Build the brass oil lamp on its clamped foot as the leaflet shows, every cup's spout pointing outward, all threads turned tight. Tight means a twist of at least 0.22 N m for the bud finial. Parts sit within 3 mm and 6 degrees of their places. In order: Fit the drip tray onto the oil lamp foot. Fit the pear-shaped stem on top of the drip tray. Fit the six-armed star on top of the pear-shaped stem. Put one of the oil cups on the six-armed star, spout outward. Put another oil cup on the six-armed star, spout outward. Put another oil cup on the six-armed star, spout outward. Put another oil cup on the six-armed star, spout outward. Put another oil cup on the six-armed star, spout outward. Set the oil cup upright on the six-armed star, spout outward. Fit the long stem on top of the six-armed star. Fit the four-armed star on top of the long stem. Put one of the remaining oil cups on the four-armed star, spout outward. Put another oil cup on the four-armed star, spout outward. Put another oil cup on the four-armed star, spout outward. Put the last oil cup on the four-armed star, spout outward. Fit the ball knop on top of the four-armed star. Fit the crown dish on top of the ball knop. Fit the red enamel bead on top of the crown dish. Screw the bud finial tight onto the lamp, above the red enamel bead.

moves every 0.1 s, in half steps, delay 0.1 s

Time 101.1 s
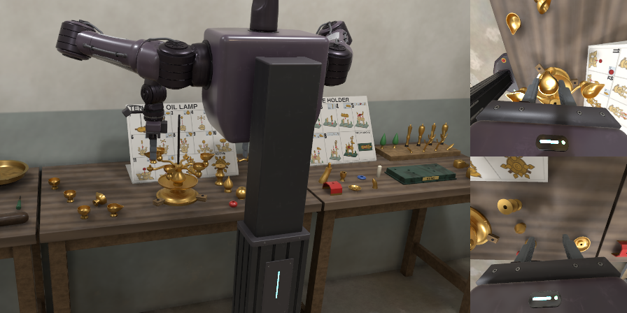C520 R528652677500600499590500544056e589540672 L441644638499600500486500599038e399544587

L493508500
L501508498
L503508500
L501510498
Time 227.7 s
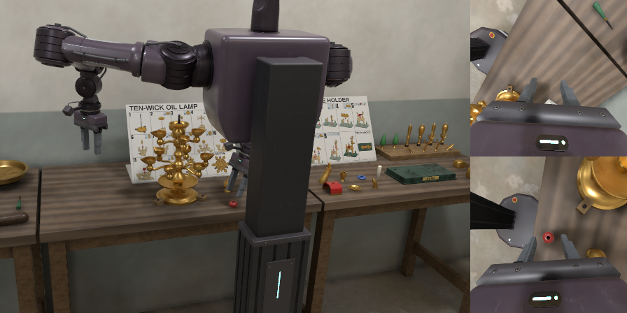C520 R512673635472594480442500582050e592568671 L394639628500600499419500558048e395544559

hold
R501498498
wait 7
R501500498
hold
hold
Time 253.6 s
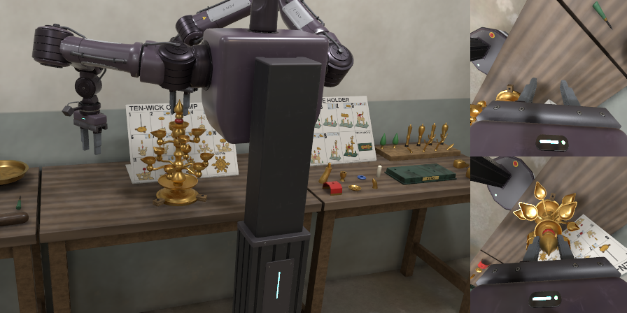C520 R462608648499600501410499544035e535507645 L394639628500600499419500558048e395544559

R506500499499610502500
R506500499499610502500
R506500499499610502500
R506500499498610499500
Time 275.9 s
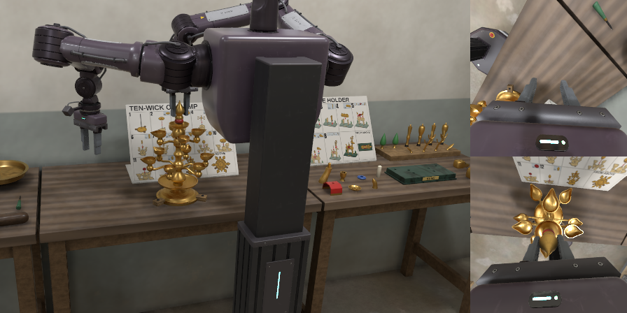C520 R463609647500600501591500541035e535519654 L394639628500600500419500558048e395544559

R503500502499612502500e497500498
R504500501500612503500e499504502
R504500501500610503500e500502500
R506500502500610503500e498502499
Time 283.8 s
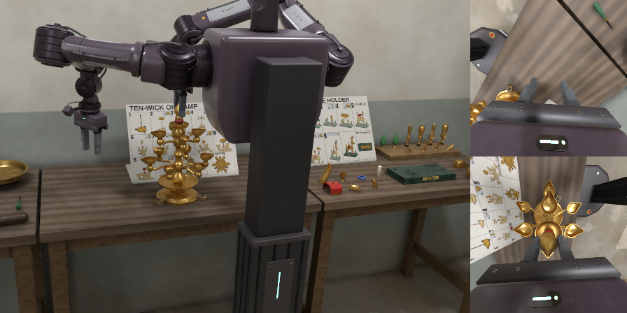C520 R463609648500600500540500408036e535512649 L394639628500600499419500558048e395544559

R500498503500562500500
R500498503500560500500
R500498503500560500500
R502498504500562500500e495514506
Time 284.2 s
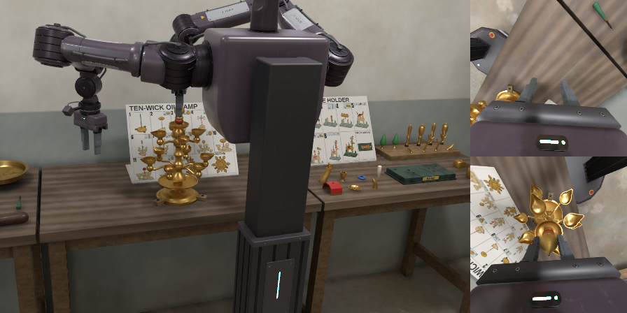C520 R462609648500600499498499400036e535516652 L394639628500600500419500558048e395544559

R502498504500562500500
R502498504502562501500
R505498504503558500500
R505498504500536500500
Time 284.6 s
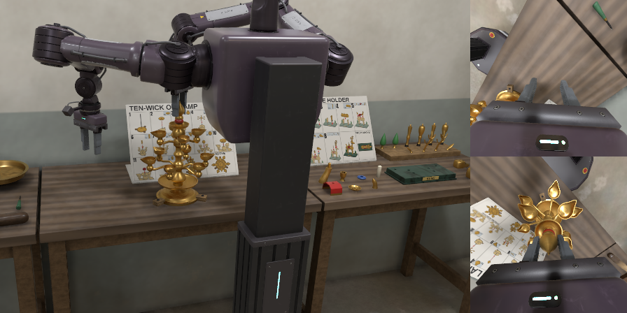C520 R462609648500600500456499410035e535519654 L394639628500600500419500558048e395544559

hold
hold
R504498498500500500500
hold
hold
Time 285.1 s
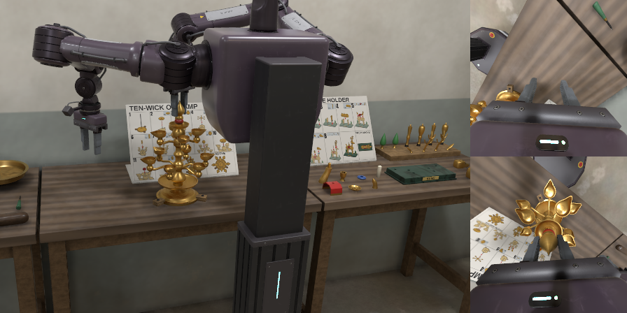C520 R462609648500600499448499415034e535521655 L394639628500600499419500558048e395544559

hold
R504498501500500500511
hold
hold
hold
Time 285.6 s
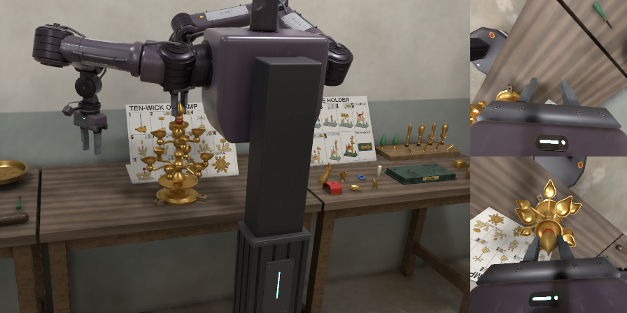C520 R462609648500600499448499415038e535521655 L394639628500600500419500558048e395544559

hold
hold
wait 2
R502500497
R502500497502504501500
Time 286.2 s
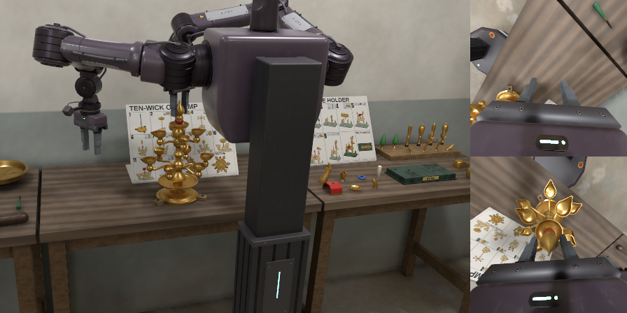C520 R462609648500600499448499415045e535520655 L394639628500600499419500558048e395544559

hold
R504498498
hold
hold
R504498498500500500504
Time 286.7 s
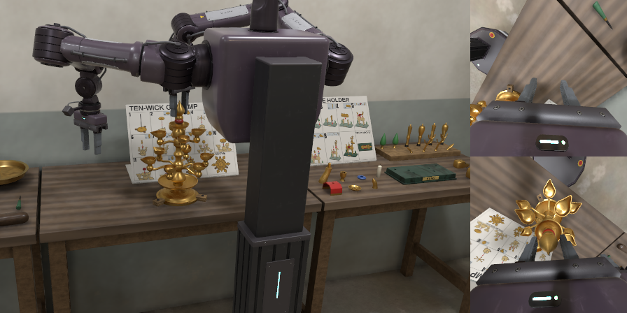C520 R462609648500600500446500416045e535521655 L394639628500600499419500558048e395544559

hold
R503492500
R504478501
R504458501e501466481
R504434501e505448469
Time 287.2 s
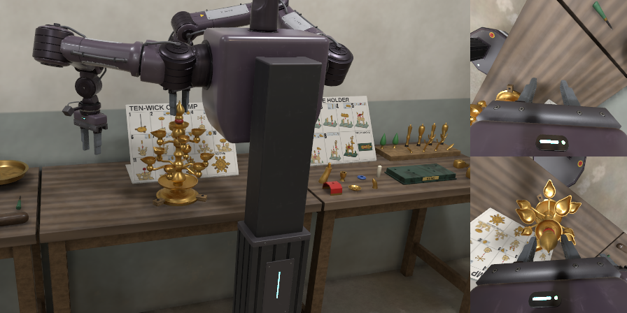C520 R462607648500600500446500416049e535520655 L394639628500600499419500558048e395544559

R510424500e512444467
R523438506e522454479
R546462518500500500531e538470502
R575490532e562488527
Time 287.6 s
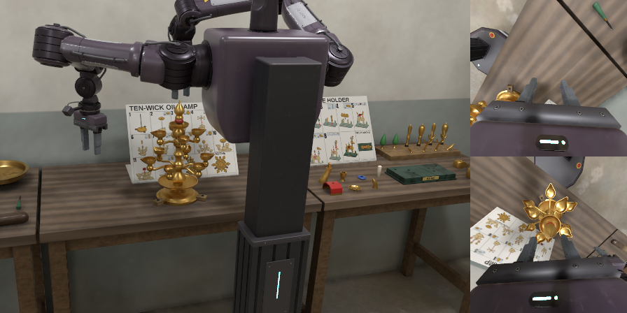C520 R464593649500600500446500416049e540508649 L394639628500600500419500558048e395544559

R598510541e581498541
R612522546e591504541
R616528544e595510536
R614530543e593514528
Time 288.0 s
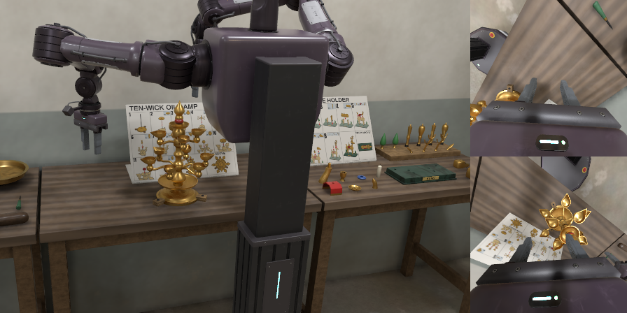C520 R484594658499600500446500416076e558506657 L394639628500600499419500558048e395544559

R613532545e595514519
R615532546e593516511
R611532545e590520505
R600528540e577520499
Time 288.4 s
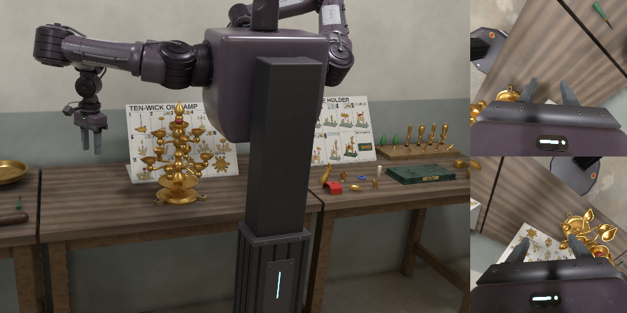C520 R509601668499600500446500416080e581509662 L394639628500600500419500558048e395544559

R583524532
R560516523
R536508511501500498500
R516502504
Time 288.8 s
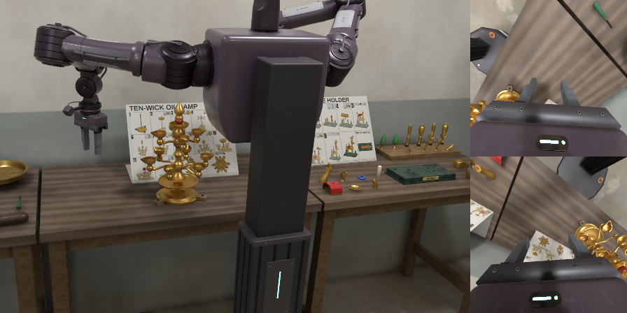C520 R527606676499600500446499416080e597513661 L394639628500600499419500558048e395544559

hold
hold
hold
hold
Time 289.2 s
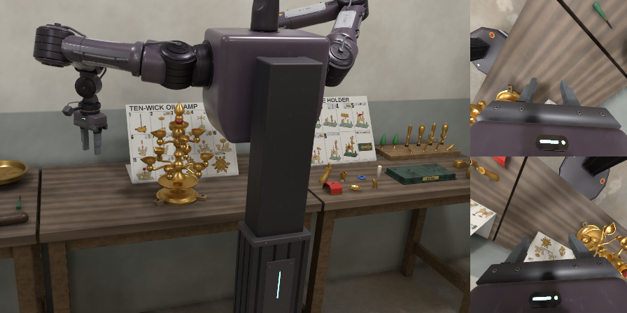C520 R528607676500600500446500416080e598514661 L394639628500600499419500558048e395544559

hold
hold
hold
hold
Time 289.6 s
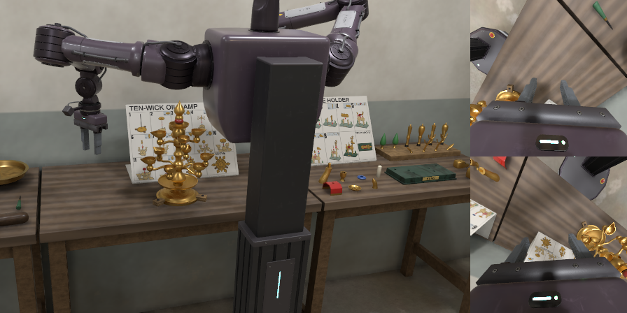C520 R528607676500600500446500416080e598514661 L394639628500600499419500558048e395544559

hold
hold
hold
hold
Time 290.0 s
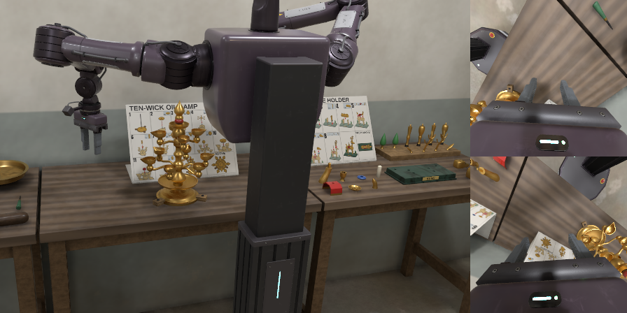C520 R528607676500600500446500416080e598514661 L394639628500600499419500558048e395544559

done
